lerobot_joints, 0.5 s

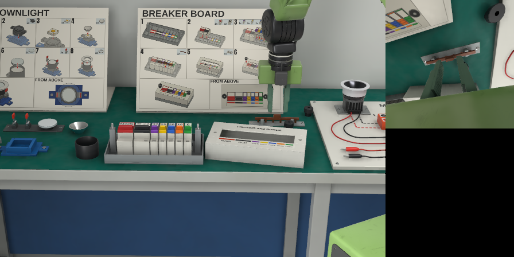R joints 12 56 95 0 29 17, 899 -174 33, 0 0 -100, -48 -88 0, 30. Torso joints 736. Base. Camera -426 755 744, 81 -41 -43, -45 -89 0
{"j1.pos": 11.7, "j2.pos": 56.1, "j3.pos": 95.5, "j4.pos": 0.0, "j5.pos": 28.7, "j6.pos": 16.7, "grip.pos": 29, "t1.pos": 736.3, "forward.pos": 0.0, "left.pos": 0.0, "turn_left.pos": 0.0}

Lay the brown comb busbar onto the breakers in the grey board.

{"j1.pos": 11.7, "j2.pos": 57.4, "j3.pos": 95.4, "j4.pos": 0.0, "j5.pos": 27.5, "j6.pos": 16.7, "grip.pos": 29, "t1.pos": 736.3, "forward.pos": -0.1, "left.pos": -0.1, "turn_left.pos": 0.0}
